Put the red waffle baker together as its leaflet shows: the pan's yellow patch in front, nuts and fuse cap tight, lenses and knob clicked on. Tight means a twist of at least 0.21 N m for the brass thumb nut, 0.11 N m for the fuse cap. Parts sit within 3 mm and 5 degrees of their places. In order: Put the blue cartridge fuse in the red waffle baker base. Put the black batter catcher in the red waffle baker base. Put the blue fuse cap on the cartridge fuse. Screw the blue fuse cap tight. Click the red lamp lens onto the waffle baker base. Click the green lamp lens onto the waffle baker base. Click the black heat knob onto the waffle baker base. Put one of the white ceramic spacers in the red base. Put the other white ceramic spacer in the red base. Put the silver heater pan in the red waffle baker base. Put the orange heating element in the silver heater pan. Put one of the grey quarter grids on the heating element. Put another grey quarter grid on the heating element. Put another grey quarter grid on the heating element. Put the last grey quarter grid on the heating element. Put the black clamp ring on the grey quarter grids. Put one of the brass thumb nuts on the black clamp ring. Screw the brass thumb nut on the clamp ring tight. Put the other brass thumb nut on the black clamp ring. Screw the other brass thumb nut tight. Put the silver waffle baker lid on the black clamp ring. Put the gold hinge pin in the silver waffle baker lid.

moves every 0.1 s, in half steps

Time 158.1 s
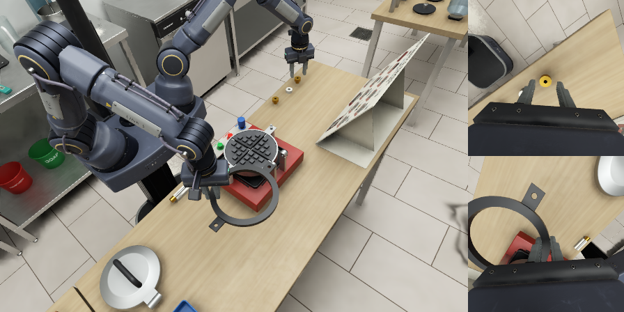C551 R466668354499600500400499502016e404567373 L546702515500600500599500517043e495588491

R509496641
R511496644
R511498644502502499500
R510502639
R509512625
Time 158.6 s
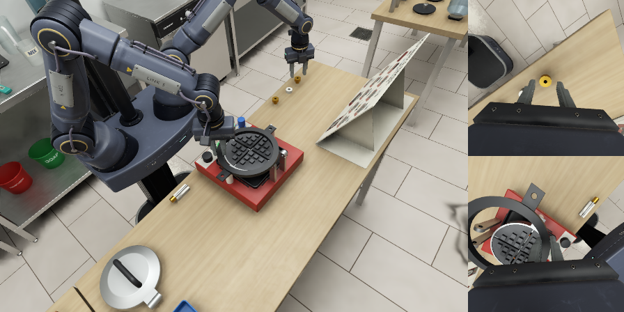C551 R469669387499600500400499503016e405564390 L546702515500600500599500517043e495588491

R508524603
R504534563
R500536526
R498522504
hold
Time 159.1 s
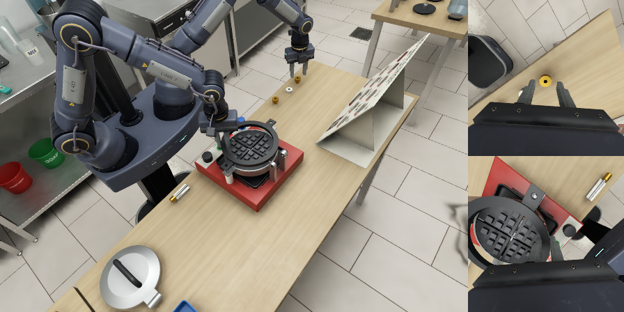C551 R470677402499600501400499503016e411567397 L546702515500600500599500517043e495588491

R497496500500500497500
hold
R497498500500500497500
R499502498499500496500
R499504498501502494500
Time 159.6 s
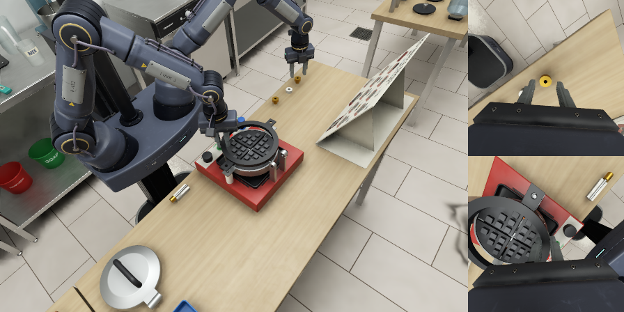C551 R470677402500600501400500503016e410567397 L546702515500600500599500517043e495588491

R499506498
R497508500
R497510500
R497508500
R497508500
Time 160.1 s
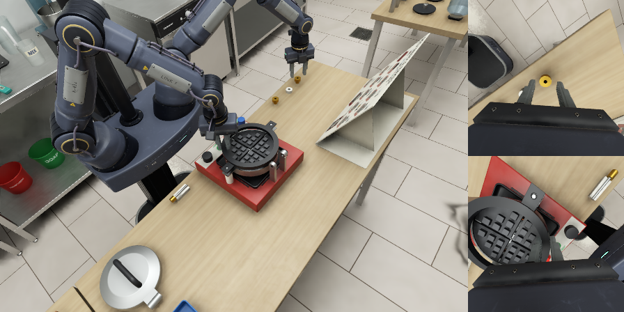C551 R470680402501600501400501503016e412568397 L546702515500600500599500517043e495588491

R497508500
R497508500
R497508500
R499508498
R499508498
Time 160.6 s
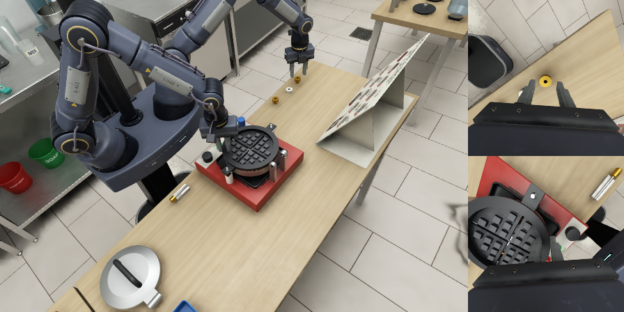C551 R470683402502600501400502503016e413569398 L546702515500600500599500517043e495588491

R497496500
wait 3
R497498500
hold
hold
R497490500
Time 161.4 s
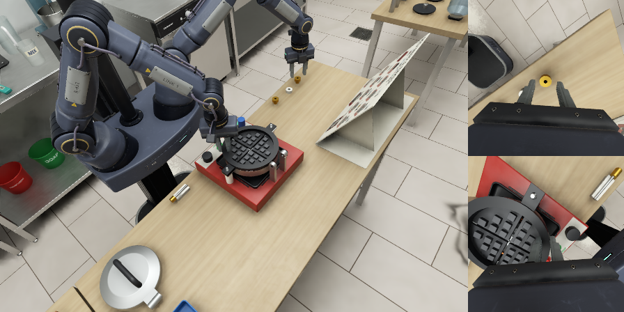C551 R470683402501600501400501503016e413569398 L546702515500600500599500517043e495588491

R497480500
R499474498
R499474498
R497482500
hold
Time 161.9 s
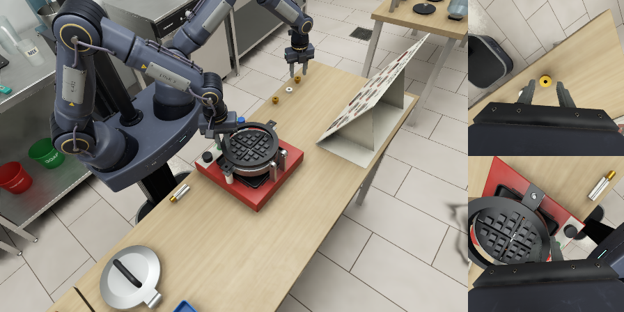C551 R470678402501600501400501503016e410567397 L546702515500600500599500517043e495588491

hold
hold
R497498500500500497500
R497500500503500498500
R498502501
R500506500
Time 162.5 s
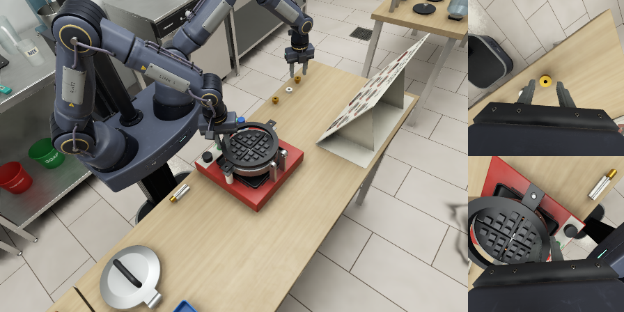C551 R470679402501600503400501503016e411567397 L546702515500600500599500517043e495588491

R499508498
R497508500
R497506500
R497506500
R497506500
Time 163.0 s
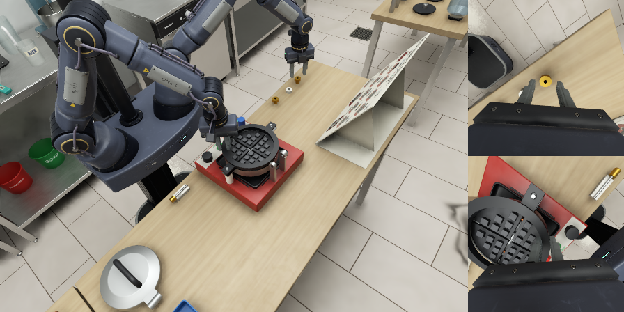C551 R470681402501600503400501503016e412568397 L546702515500600500599500517043e495588491

R497508500
R497508500
R497508500
R497496500
hold
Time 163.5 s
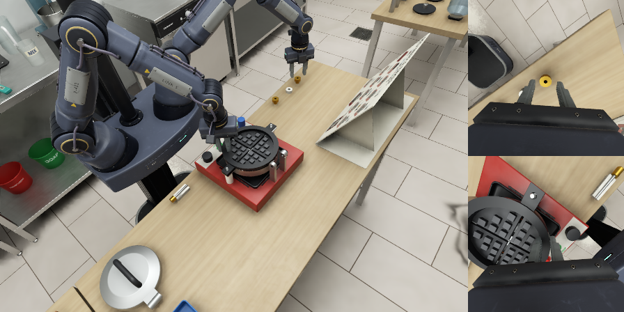C551 R470683402502600502400502503016e413569397 L546702515500600500599500517043e495588491

hold
hold
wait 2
R497488500
R497480500
R497474500
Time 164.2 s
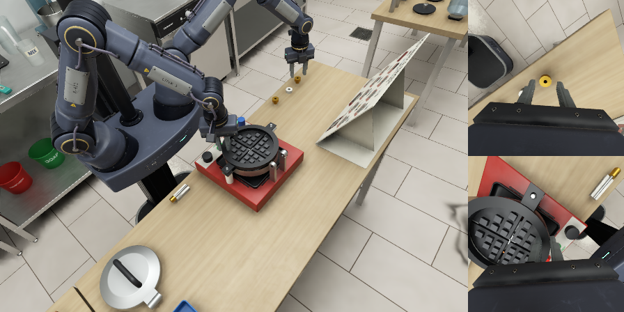C551 R470681402501600502400501503016e412568397 L546702515500600500599500517043e495588491

R497476500
hold
hold
hold
hold
R499498498503500498500
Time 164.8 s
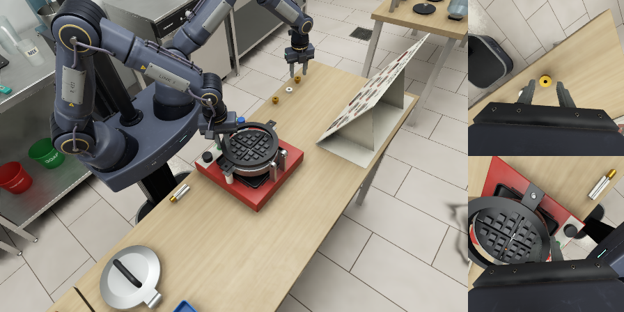C551 R470678402501600502400501504016e410567397 L546702515500600500599500517043e495588491

R499498498506500498500
R497502500
R498506501
R498508501
R497506500
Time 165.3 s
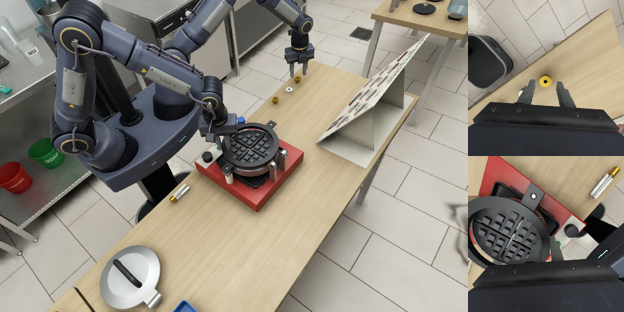C551 R470680402502600505400501504016e412568395 L546702515500600500599500517043e495588491

R497506500
R497508500
R497508500
R497506500
R497506500
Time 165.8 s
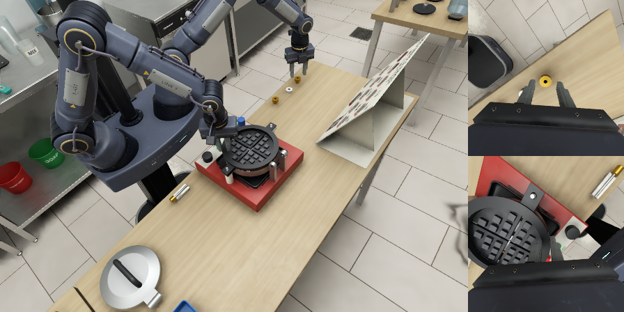C551 R470682402502600505400501504016e413569395 L546702515500600500599500517043e495588491

R499508498
R497496500
hold
hold
hold
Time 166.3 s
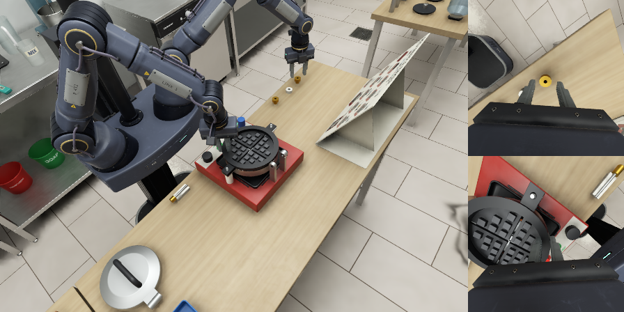C551 R470682402502600505400502503016e413569395 L546702515500600500599500517043e495588491

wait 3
R499500498
R499502498
R497504500
R497504500
R497504500
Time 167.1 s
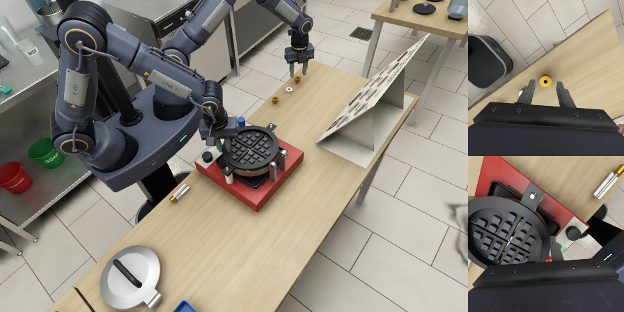C551 R470683402503600505400503503016e413569395 L546702515500600500599500517043e495588491

hold
hold
hold
R498504501
R498504497
R496504498
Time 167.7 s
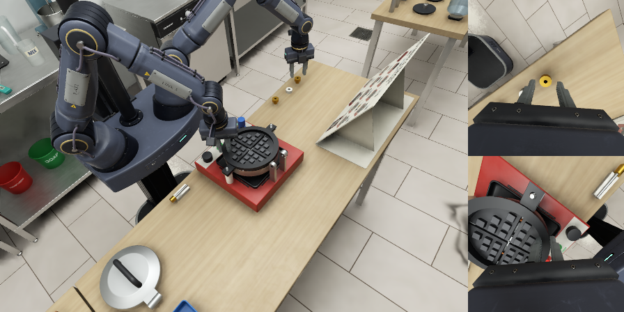C551 R470683402502600505400502503016e414569396 L546702515500600500599500517043e495588491

hold
hold
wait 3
R496504498499500498500
hold
R497502500
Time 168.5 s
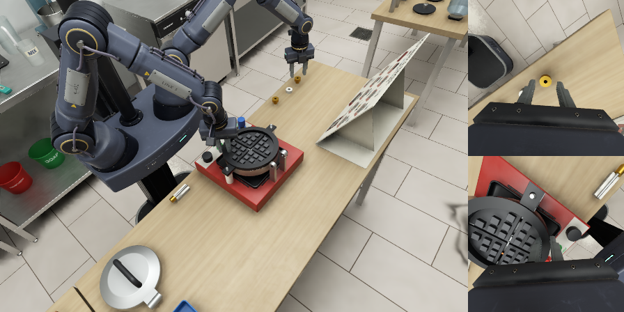C551 R470684402503600504400503503015e413569396 L546702515500600500599500517043e495588491

R498502497
hold
R496502498
R496504498
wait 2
R496502498
R495502497
hold
R495504497
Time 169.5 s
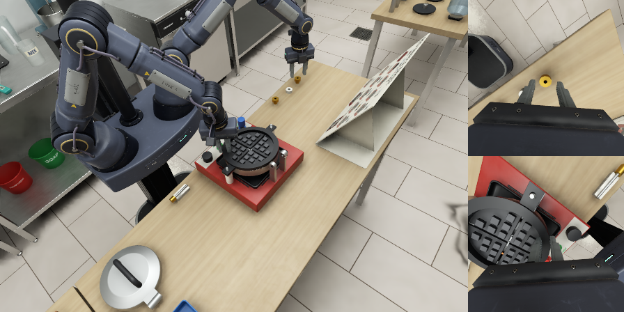C551 R470684402503600504400503503015e413569396 L546702515500600500599500517043e495588491

R493504498
R494504499
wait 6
R496504501
R498504501
hold
R496502501
R494502499
hold
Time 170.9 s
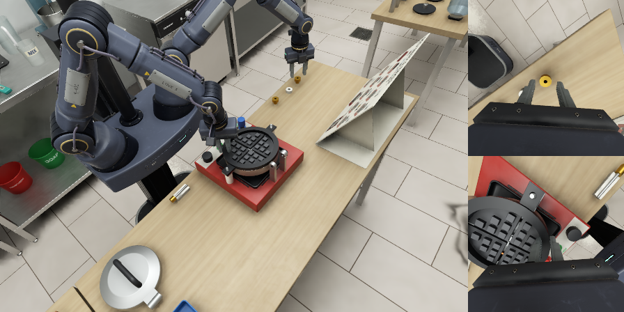C551 R470684402503600504400503503015e413569396 L546702515500600500599500517043e495588491

R494504499
hold
R496504498
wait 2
R497504500
hold
R497502500
R499502498
R500504497
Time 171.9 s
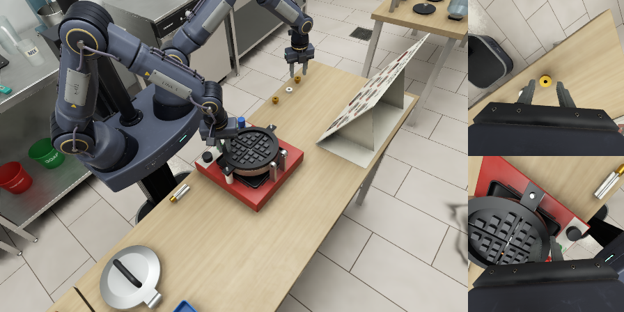C551 R471684402503600504400503503015e413569396 L546702515500600500599500517043e495588491

R501504494
R501502494
R499502493
hold
R500502490
R497502490
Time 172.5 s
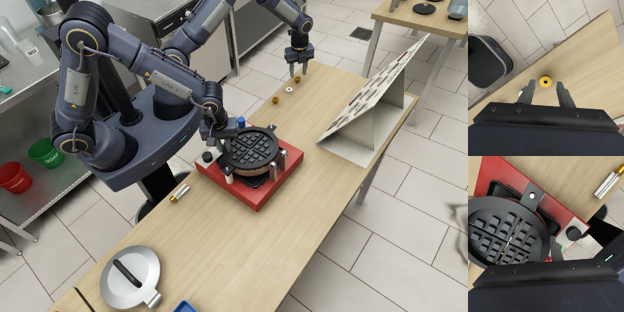C551 R471684402503600505400502503015e414569396 L546702515500600500599500517043e495588491

R496504488
R499498498
hold
hold
hold
hold
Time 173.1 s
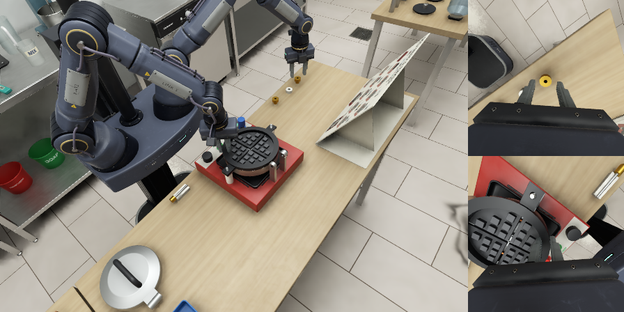C551 R470683402502600505400502503015e414569396 L546702515500600500599500517043e495588491

hold
R499498498500500500500
hold
R499500498500500500500
R499504498
R499506498
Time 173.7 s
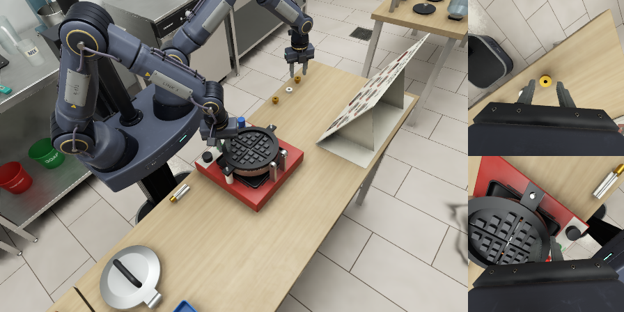C551 R470683402502600505400501503015e414569395 L546702515500600500599500517043e495588491

R497496500
R497496500
hold
hold
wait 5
R498498501502500499500
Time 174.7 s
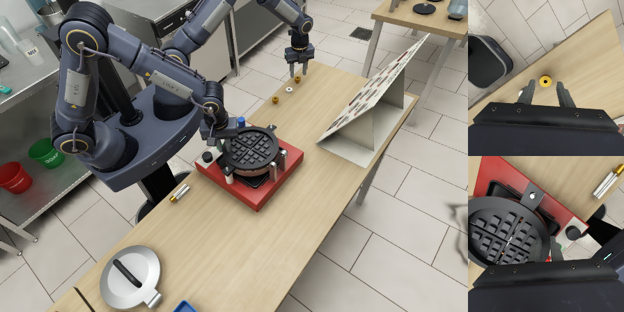C551 R470683402502600505400501503015e414569395 L546702515500600500599500517043e495588491

R498498501504500499500
R497500500507500499500
R497502500507500499500
R497506500
R497498500499500498500
